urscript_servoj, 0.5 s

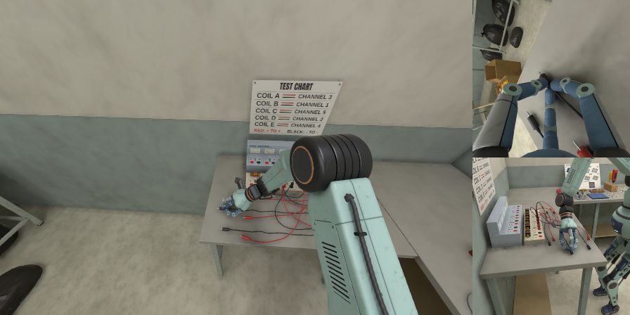R joints -13 42 104 73 42 40, 460 285 16, 1 68 -73, -1 -73 -68, 7, tips 0 -16 146, 9 2 143, -9 3 144. Torso joints 282. Base. Camera 56 215 691, 75 5 -66, 6 -100 0
servoj([-0.2313, 0.7330, 1.8222, 1.2788, 0.7275, 0.6932])
rq_move(243)
set_thumb([0.000, -0.016, 0.146])
set_index([0.009, 0.002, 0.143])
set_middle([-0.009, 0.003, 0.144])
set_torso([0.282])
set_base([0.000, 0.000, 0.0000])

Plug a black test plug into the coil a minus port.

rq_move(247)
set_thumb([0.000, -0.014, 0.146])
set_index([-0.007, -0.002, 0.133])
set_middle([0.008, -0.003, 0.134])
